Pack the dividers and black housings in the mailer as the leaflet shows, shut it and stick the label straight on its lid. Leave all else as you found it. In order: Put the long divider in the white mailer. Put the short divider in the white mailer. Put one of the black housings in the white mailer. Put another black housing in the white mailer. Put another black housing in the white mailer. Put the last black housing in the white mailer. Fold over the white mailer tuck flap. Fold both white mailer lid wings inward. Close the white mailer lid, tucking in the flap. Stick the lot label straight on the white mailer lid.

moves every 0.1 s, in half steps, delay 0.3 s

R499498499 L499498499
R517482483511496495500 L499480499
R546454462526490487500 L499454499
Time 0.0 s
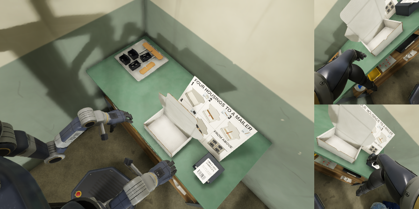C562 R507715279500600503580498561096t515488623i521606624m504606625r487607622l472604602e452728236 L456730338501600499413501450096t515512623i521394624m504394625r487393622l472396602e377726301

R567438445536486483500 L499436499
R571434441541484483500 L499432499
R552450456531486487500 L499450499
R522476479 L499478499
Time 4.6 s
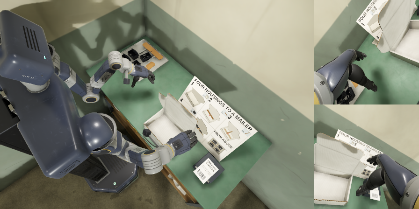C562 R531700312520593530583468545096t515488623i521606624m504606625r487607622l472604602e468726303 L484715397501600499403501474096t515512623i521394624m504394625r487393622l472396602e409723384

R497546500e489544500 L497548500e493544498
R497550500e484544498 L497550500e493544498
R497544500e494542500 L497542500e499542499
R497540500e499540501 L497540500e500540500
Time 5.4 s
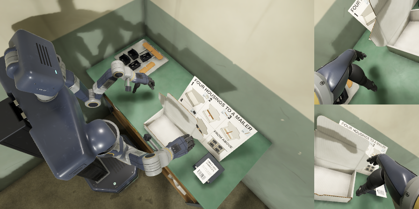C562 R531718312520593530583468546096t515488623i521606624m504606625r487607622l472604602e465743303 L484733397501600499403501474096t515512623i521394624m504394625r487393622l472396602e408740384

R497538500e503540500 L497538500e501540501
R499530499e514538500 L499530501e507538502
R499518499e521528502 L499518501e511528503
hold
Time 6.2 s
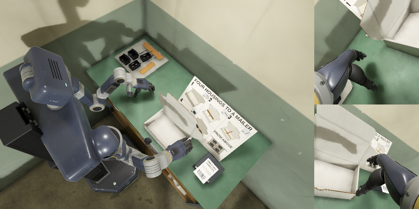C562 R531729312520593530583468545096t515488623i521606624m504606625r487607622l472604602e469756303 L484744397501600499403501474096t515512623i521394624m504394625r487393622l472396602e410752385

Rm500499500
Ri498500500m500488501r500494501l500499500
Ri496500500m500457488r500467498l502482507
Ri495500500m501443464r502439474l505451500
Rm502459455r502447453l507439474
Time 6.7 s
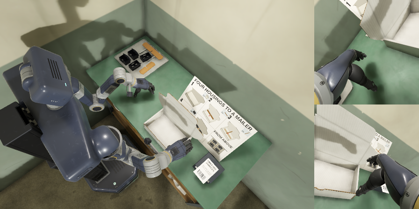C562 R531729312520593530583468546096t515488623i521606624m504603626r488605622l472604602e468756303 L484745397501600499403501474096t515512623i521394624m504394625r487393622l472396602e409752385

Ri498500500m502483468r504473453l505459452
Rm501496487r501494475l503486463
Rm500498493r500499493l500500483
Rr500500498
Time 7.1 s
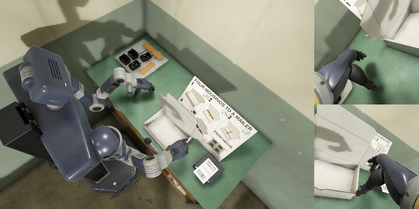C562 R531729311520593530583468545072t515488623i516604624m506545582r490541578l478538578e468756303 L484745397501600499403501474096t515512623i521394624m504394625r487393622l472396602e409753385

Rm500500497r500500498l500501497
Rr500500498 Li498500500m500512501r500507501l500501500
Rr500500498 Li496500500m500543488r500533498l502518507
Rr500500498 Li495500500m501558464r502561474l505549500
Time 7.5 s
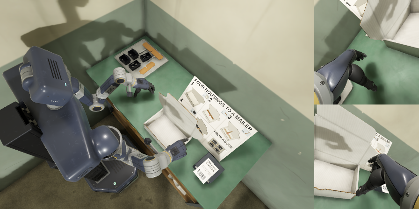C562 R531729311520593530583468546072t515488623i515606624m506543575r490540569l478538561e468756303 L484745397501600499403501474096t515512623i521394624m504394625r487393622l472396602e409753385

Rl501500500 Lm502541455r502553453l507561474
Li498500500m502517467r504527453l505541452
Lm501504487l503514463
Rr500501499 Lm500502493r500501492l500500483
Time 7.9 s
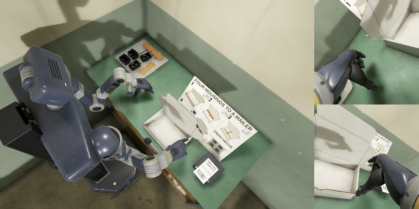C562 R531730312520593530583468546072t515488623i515606624m506544574r490540567l478539560e468756303 L484745397501600499403501474073t515512623i516396624m505453591r489455595l476448600e409753385

Lr500500498
R500504494502498496500t500507502i500493502 L500498511500494503500t500493501i500507501m500500497r500499496l500499497
R506514480503496489500t500512502i500489502 L506498536497484508500t500488502i500511502
R512528464505492479500t500511501i500488501 L514500564494474514500t500487501i500513501r500500498
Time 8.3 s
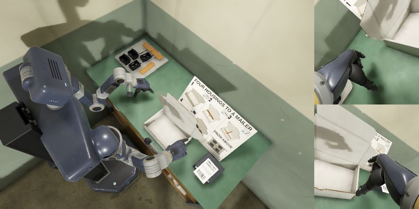C562 R531730311520593530583468546072t515488623i515606624m506544574r490540566l479539560e468756303 L484745397501600499403501474072t515512623i515394624m506457575r490460569l478462562e409753385

R518542450508488470500t500510500i500489500 L520500591492462518500t500488500i500513500
R521548441511488465500t500508499i500490499 L523498608490456521500t500490500i500511500
R524550438512490464500t500510500i500489500 L524498612487454521500i499500500
R523546443509492466500t500511500i500488500 L521498612490458518500t500490500i500510500m500500499r500500499l501500499
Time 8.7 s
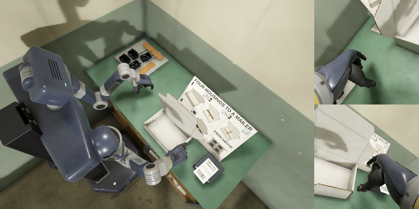C562 R534735304531588535574455549051t515501625i515591626m506544574r490540566l479539560e458757302 L487745410492599494411490456048t515497625i515411626m506457574r490460566l478461560e418748389

R517536454508494473500t500511500i500488500 L515500612494468511500t500499500i500502500m501500500r500500499l501500500
R509524469505498482500t500510500i500488500 L510500612501480504500t500498500i500504500m500500501r500500501
R502510487502500490500t500509500i500495500 L504502612509494497500t500487498i501512498m500500499r500500499l500500499
R497500497500500497500t500509500i500495500 L500502610514504495500t500500499i500501500m499500500r500500501l500500501
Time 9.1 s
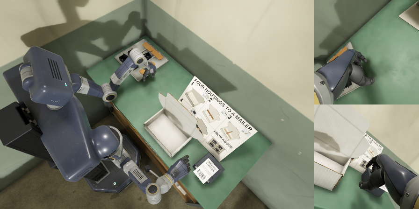C562 R540745293548575544558434549031t515514625i515576625m506544574r490540566l479539560e454757302 L492745435482596481431474433035t515488625i515420626m506456574r490460566l479461559e430738399

Rt500502499i500495499 L499502609516506493500t500502500l500500501
Rt501514496i502481495m500500498r500500498l500500498 L501504609516506493500m500500501
Rt500502500i500498500m500500499r500499500l500500499 L501504609517508495500
Rt501514497i501490497m500500498r500500499l500500499 L501502609517506495500r500500499l500500499
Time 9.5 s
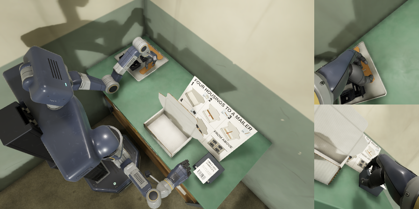C562 R541746291551573545555432548017t515524624i516568625m506544574r490540566l479539560e454757302 L492745460484598488431480430031t515485624i515421626m506457574r490460566l479461560e431732409

Rt499496501i498508502m500500501r500500501l500500501 L501502609517506495500
Rt499496501i499507502 L501502609517506495500
L501502609518506496500
L500502599518506496500
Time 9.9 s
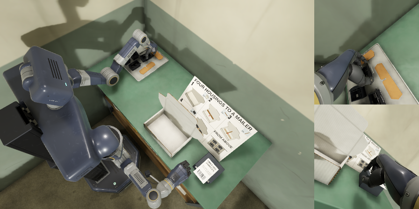C562 R541746291551573545555432548002t516534622i516558623m506544573r490540565l479539559e454757302 L493746485486599499428489432034t515487624i515420626m506456575r490460566l479461559e431725419

L501502579516504496500
L500500552511502497500
L499498523
hold
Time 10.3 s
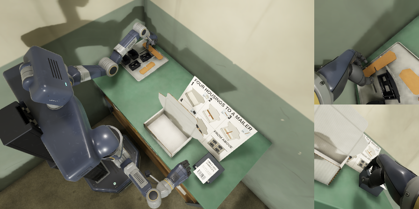C562 R541746291551573545555432548013t515527624i515566626m506544574r490540566l479539559e454757302 L494747506488599510425498433034t515487624i515420626m506456575r490460566l479461559e430714428

hold
hold
hold
hold
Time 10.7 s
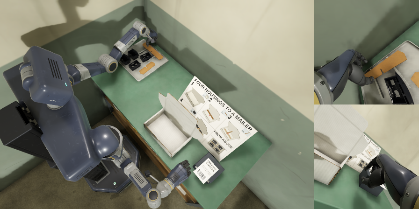C562 R541746291551573545555432548013t515527624i515566626m506544574r490540566l479539559e454757302 L494747510488598513425500434034t515487624i515420626m506456575r490460566l479461559e430712429

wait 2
L497528500t500499500i500501500
L499556501
L499560501
L496548501
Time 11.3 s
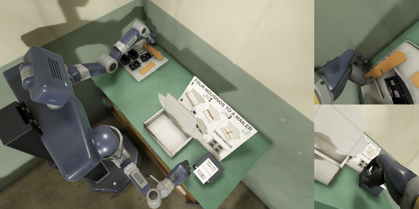C562 R541746291551573545555432548013t515527624i515566626m506544574r490540566l479539559e454757302 L494749510488598513425500434034t515487624i515420626m506456575r490460566l479461559e430713429

L496536498500502497500
L496526496
L493516496500500500500
L492508494
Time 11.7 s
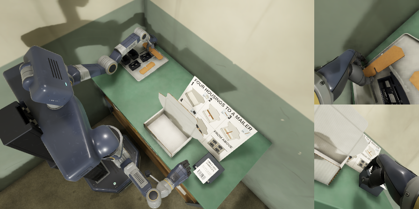C562 R541746291551573545555432548013t515527624i515566626m506544574r490540566l479539559e454757302 L494761510489599513425500434033t515486624i515420626m506456575r490460566l479461559e429715429

L492508494
hold
hold
Lt500495500i500505500
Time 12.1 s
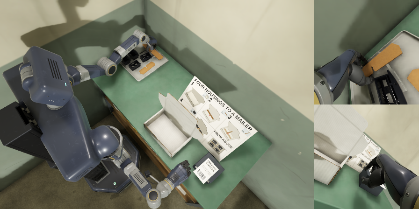C562 R541746291551573545555432548013t515527624i515566626m506544574r490540566l479539559e454757302 L493763509490598514425501434034t515486624i515418626m506456575r490460566l479461559e428718428

hold
hold
Lt500496500i501505500
Li500506500
Lt500496500i500506500
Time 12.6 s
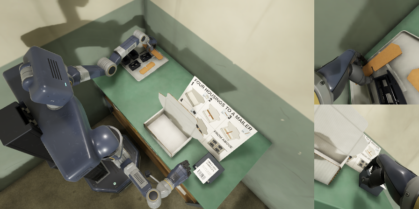C562 R541746291551573545555432548013t515527624i515566626m506544574r490540566l479539559e454757302 L493764509489599513425500434028t515482625i515422626m506456575r490460566l479461559e428718428

Lt500497499i500504499m500500499
Lt500495499i501505499m500500497r500500497l500499498
Lt500492499i501506499l501500497
Lm500500497r500500497l501500497
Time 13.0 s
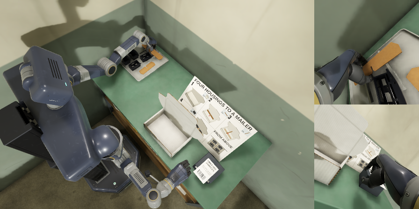C562 R541746291551573545555432548013t515527624i515566626m506544574r490540566l479539559e454757302 L493764509489599513425500434025t515481625i515425626m506457574r490460566l479461559e428718428

Lt500493499m500500497r500500497l500500498
hold
Li500507499m500500497r500499498l500499498
Rt500503500i500497499 L499488499
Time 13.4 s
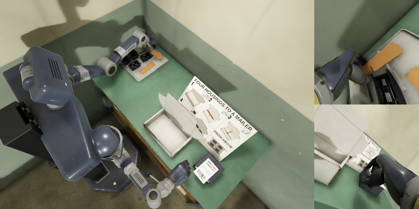C562 R541746291551573545555432548013t515527624i515566626m506544574r490540566l479539559e454757302 L493764509489599513425500434024t515480625i515425625m506456571r490460562l479461556e428718428

Rt501512498i501488497m500500498r500500498l500500499 L499472499
Rt500504499i500496499m500499500r500500499l501500500 L499454490500498497500
Rt501511497i501490497m500500498r500500498l500500498 L498440474499496490500
Rt500496502i499505502m500500501r500500501l500500501 L501442452498492480500
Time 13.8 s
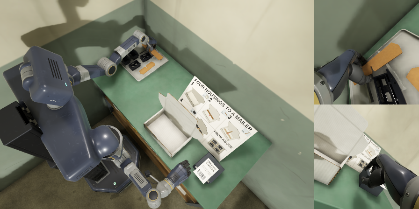C562 R541746291551573545555432548010t515529624i516564625m506544574r490540566l479539559e454757302 L493762509489599513425500434024t515480624i515425625m506456567r490459560l479460554e428717428

Rt500495502l500500501 L502456426495488469500
R494494506497496500500 L501468408491484462500
R475474529487480504500 L501472397487484454500
R456452555479466509500 L501472391483484450500
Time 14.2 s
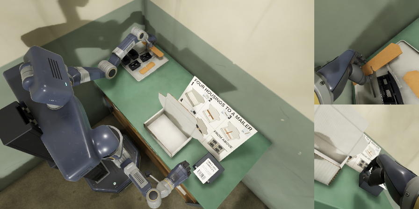C562 R541746291551573545555432548001t515535624i516559625m506543573r490540565l478539559e454757302 L494750502500599512428508431024t515480624i515425625m506456567r490459560l479460554e426728420

R446442568473458509500 L502472388477486450500
R444444569472458508500e560494487 L503472395476490451500
R456456553477466505500e536496471 L501480422480494464500
R469468535483476502500e514496457 L500486445485496476500
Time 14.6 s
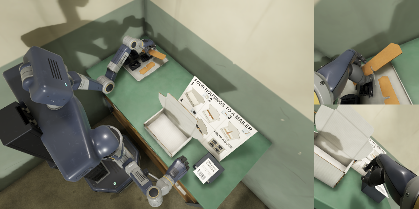C562 R534740299540580544547440565007t515531625i515562626m506544574r490540566l479539560e462757302 L496744479533594504443524421024t515480624i515425625m506456567r490459560l479460554e420743403

R474474528487480501500e507496452 L501488455485498478500
R474476528490480501500e508496454 L501490458486498480500
R472474535487478501500e517492448 L501488452485498478500
R459460553480468499500e540478429 L502484429475500468500
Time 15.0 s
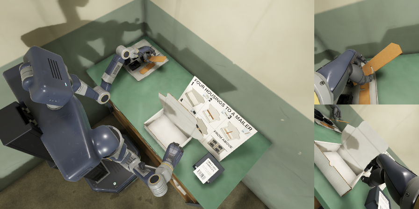C562 R525731310528588538532454583007t515531625i515562626m506544574r490540566l479539560e467756293 L497739462556583494454526415024t515480624i515425625m506456567r490459560l479460554e414749394

R444446566475458499500e570460411 L502478410467500460500
R440444571472454496500e597436408 L501478402462502457500
R440448573473452495500e608416417 L497480407457504461500
R438460580480452491500e604406438 L488488420454506472500
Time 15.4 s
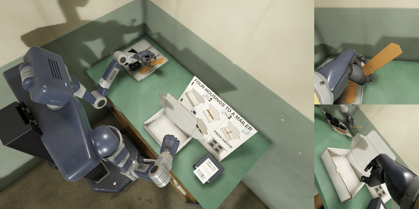C562 R517724319521593531513466593007t515531625i515562626m506544574r490540566l479539560e476751278 L498735448572567483460521411024t515480624i515425625m506456567r490459560l479460554e406754386

R440472588488454487500e592408463 L476496434450506482500
R442488596498456483500e575428492 L467506445446506493500
R444500600506456480500e559460533 L460508452443506501500
R445504602510458479500e552484564 L453510453442504508500
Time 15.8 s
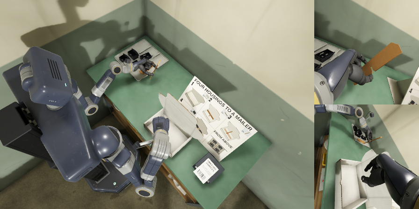C562 R505714335517597518478486596007t515531625i515562626m506544574r490540566l479539560e499731263 L498731428585537464461501408024t515480624i515425625m506456567r490459560l479460554e393757379

R446504603512458481500e547490582 L450512453443504513500
R446506603512458481500e538500599 L449514452444502514500
R446506603515458481500e528502600 L449512452444500517500
R446506603515460481500e522496593 L448512451446498521500
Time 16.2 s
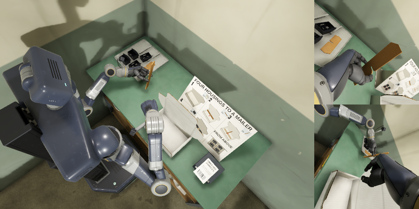C562 R493715357524593526447490584007t515531625i515562626m506544574r490540566l479539560e512723275 L489732416584520449459461417024t515480624i515425625m506456567r490459560l479460554e386757376

R448506602515460481500e516490590 L446512449447496523500
R446506600516460482500e509490588 L445512448450494526500
R449506598516460482500e505490584 L446510449454492527500
R458504581515466486500e500490569 L456508456463492524500
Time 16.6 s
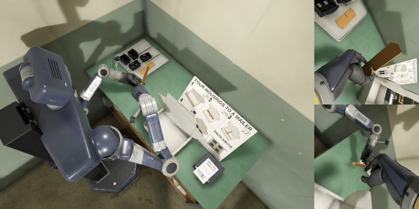C562 R482717380526587541423494563007t515531625i515562626m506544574r490540566l479539560e518721296 L478734405583508445468425441024t515480624i515425625m506456567r490459560l479460554e379756373

R467502559512476489500 L467506468474496519500
R482498531 L483504483486498511500
L494500494
hold
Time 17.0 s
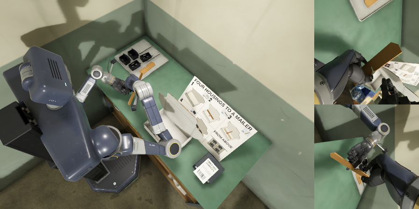C562 R473718399523580555409499540007t515531625i515562626m506544574r490540566l479539560e519718311 L467736396585506448487406467024t515480624i515425625m506456567r490459560l479460554e374756372

hold
hold
R496502501
R494522508
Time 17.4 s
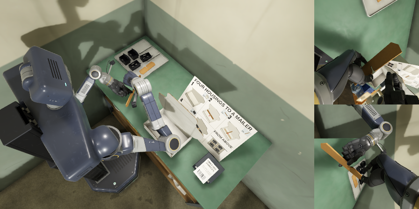C562 R472718402523579557407500538007t515531625i515562626m506544574r490540566l479539560e519718312 L466737394586507449490405471024t515480624i515425625m506456567r490459560l479460554e374756372

R491544517499502499500
R494548517
R498538510499500499500 L499500499
R501520504
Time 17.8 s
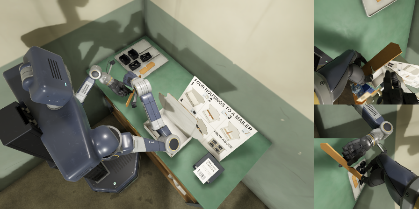C562 R471722403523579557407500538007t515531625i515562626m506544574r490540566l479539560e517721312 L466737394585507448490405471024t515480624i515425625m506456567r490459560l479460554e374756372

R500506500
hold
hold
hold
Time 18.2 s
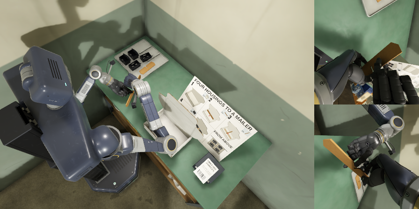C562 R471729406524579556408501538007t515531625i515562626m506544574r490540566l479539560e515724311 L466737394585507448490405471024t515480624i515425625m506456567r490459560l479460554e374756372

hold
Rt500506500i501494500
hold
Rt500506500i501494500
Rt500505500i501494500
Rt500505500i501494500
Rt499505500
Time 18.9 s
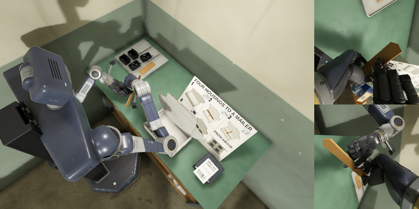C562 R471729406524579556408501538000t515536625i516557626m506544574r490540566l479539560e515724311 L466737394585507448490405471024t515480624i515425625m506456567r490459560l479460554e374756372

Rt500504498i500495498
Rt501509496i501491496m500500497r500500497l500500497
Ri501492497l501500497
Ri501495498m500500497r500500497
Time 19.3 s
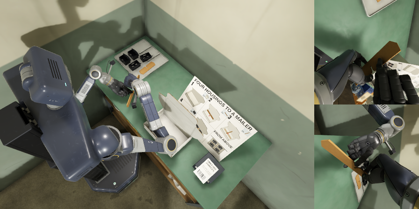C562 R471729406524579556408501538000t515538626i517554626m506544574r490540566l479539560e515724311 L466737394585507448490405471024t515480624i515425625m506456567r490459560l479460554e374756372

Ri501496498m500500497r500500497l501501498
hold
Rm500500497r500500497l500500498
Rm500500497r500500497l500500498 Lt500497500i500503500
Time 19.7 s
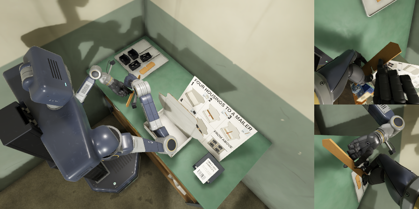C562 R471729406524579556408501538000t515537625i517551625m506544569r490540561l479540555e515724311 L466737394585507448490405471024t515480624i515425625m506456567r490459560l479460554e374756372

Lt501500500i500501500
Rm500500497r500501498l500501498 Lt500502500i500499500
Lt500503500i500497500
Lt500504500i500496500
Ri500496498m500501499r499501499l500501499 Lt500505500i500495500m500500502r500500502l500500501
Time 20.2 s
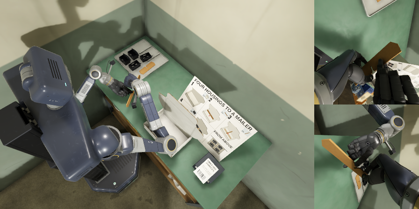C562 R471729406524579556408501538000t515537625i517551625m506544566r490540558l479540553e515724311 L466737394585507448490405471026t515482625i514424626m506456567r490459560l479460554e374756372

Lm500500504r500501503l500500502
Li501499500m500500505r500501504l500500503
Ri501497499r500502499 Lm500500504r500500502l500500502
Lm500500503r500500502l500500502
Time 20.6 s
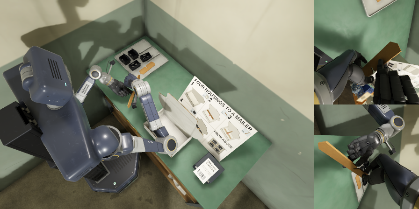C562 R471729406524579556408501538000t515537625i517551625m506544564r490541557l478542552e515724311 L466737394585507448490405471034t515487625i514419626m506457569r490459562l478460555e374756372

Lr500500502
hold
L496498501l500501501
L487498507l501501502
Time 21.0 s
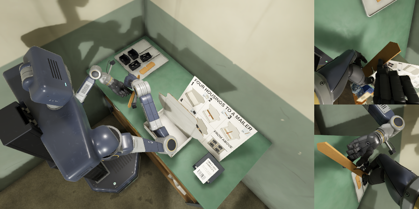C562 R471729406524579556408501538000t515537625i517551625m506545564r490543556l478542551e515724311 L466737394585507448490405471034t515487625i515419626m506457574r490460565l478460558e374756372

L467496518l501501501
L443496532
L437492544504498499500
L449490551511496500500
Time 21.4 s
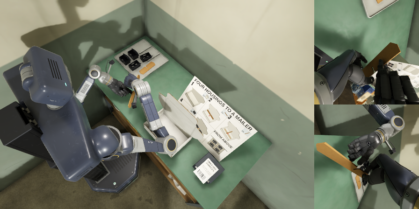C562 R471729406524579556408501538000t515537625i517551625m506545564r490543556l478542551e515724311 L463736396585507449490405471034t515487625i515419626m506457574r490460566l479461559e374756371

R506498480494510500500 L487488559525492501500
R521496447484530498500t502511497 L536486567541486502500
R532492423477544497500 L570484574552482508500
R536492413475550497500 L582480574553482516500
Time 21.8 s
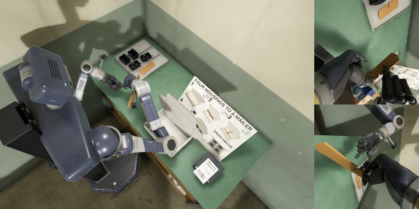C562 R471728404526580554409502541000t515537625i517551625m506545564r490543556l478542551e516724311 L453735408587512453491408461034t515487625i515419626m506457574r490460566l479461559e379757371

R538492412473552501500e520468481 L584480577550482521500
R536494413472552502500 L586480579547482527500
R540496418476552504500 L586480579543484534500
R546498426483554505500e508486462 L587478577536484538500
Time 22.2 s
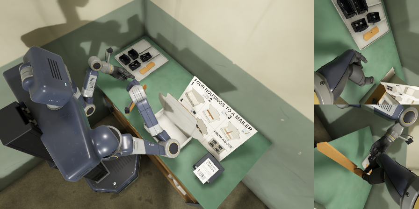C562 R480727385541587527429512569000t515537625i517551626m506545564r490543556l478542551e519719305 L470732426589536472507429430034t515487625i515419626m506457574r490460566l479461559e398756381

R551502432491556505500e510478438 L587478577530486540500
R554506441500556503500e502490426 L587478577524488543500
R554508446506556503500e486512430 L580484576519488546500
R552508453507552502500e480522439 L569494573511488547500
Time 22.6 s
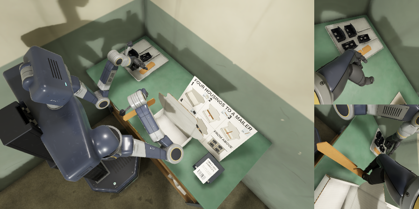C562 R490727368542591498461520590000t515537625i517551626m506545564r490543556l478542551e521715296 L489729444577564494531456416034t515487625i515419626m506457574r490460566l479461559e422746391

R552508456508550500500e485500432 L545510565507486545500
R555510453510554499500e484492427 L506538550504482548500
R557510449509556497500e473506437 L471566533503480552500
R557508449509556497500e467518451 L453580526494478552500
